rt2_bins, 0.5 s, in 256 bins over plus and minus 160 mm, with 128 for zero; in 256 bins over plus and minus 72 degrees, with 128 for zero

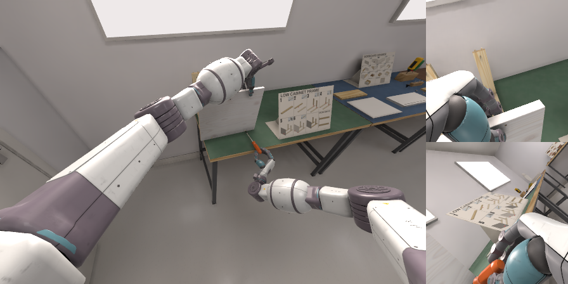R 753 -263 811, 96 29 -1, 29 -94 18, 11, tips 21 41 152, 35 76 154, 9 70 154. L 953 -177 1104, 11 -33 -94, -95 -33 0, 12, tips 22 -45 152, 33 -77 154, 9 -77 154. Base. Head 2 46. Camera 128 3 1536, 70 3 -72, 4 -100 0

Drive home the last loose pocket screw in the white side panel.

0 131 130 128 138 132 128 255 128 128 129 128 128 128 128 128 129 128 128 128 128 128 128 255 128 128 128 128 128 128 128 128 128 128 128 128 128 128
